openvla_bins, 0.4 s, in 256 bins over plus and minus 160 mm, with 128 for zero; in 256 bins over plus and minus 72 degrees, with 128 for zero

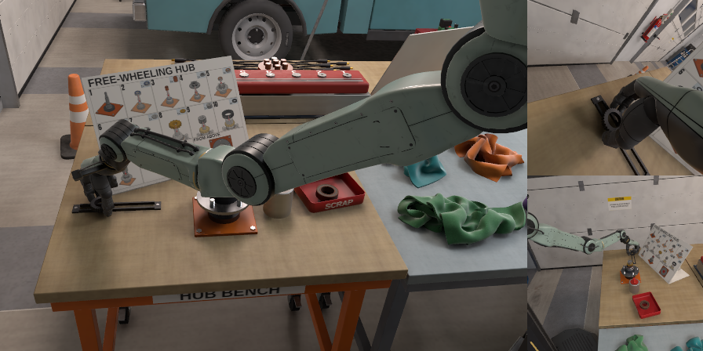R -397 65 1202, -7 82 56, -61 -48 63, 52, tips 20 21 149, 31 92 150, 8 93 150, -14 48 79. Camera 774, 7 -83 -56

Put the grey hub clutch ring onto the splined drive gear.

128 129 128 128 127 127 75 128 133 127 128 125 127 128 125 128 128 128 128
